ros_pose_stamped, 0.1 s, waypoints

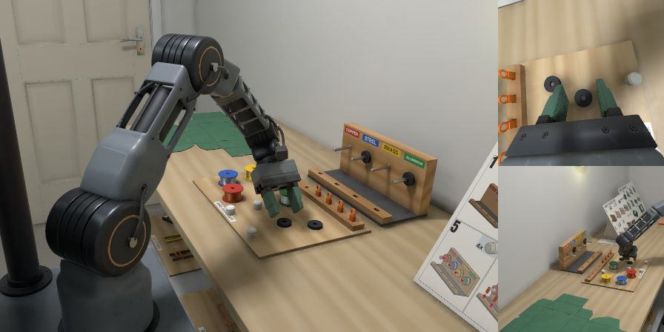R 472 156 850, -1 -70 -71, -100 2 -1, 48. Base. Camera -4 -639 1314, 40 84 -37, 90 -43 2
pose: {position: {x: 0.4717, y: 0.1558, z: 0.8502}, orientation: {x: 0.648, y: -0.661, z: 0.267, w: 0.268}}
gripper: {position: 0.0479}
base: {forward: 0.0000, left: 0.0000, turn_left: 0.000}

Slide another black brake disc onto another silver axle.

pose: {position: {x: 0.4721, y: 0.1555, z: 0.8473}, orientation: {x: 0.648, y: -0.661, z: 0.266, w: 0.267}}
base: {forward: 0.0001, left: 0.0000, turn_left: 0.001}
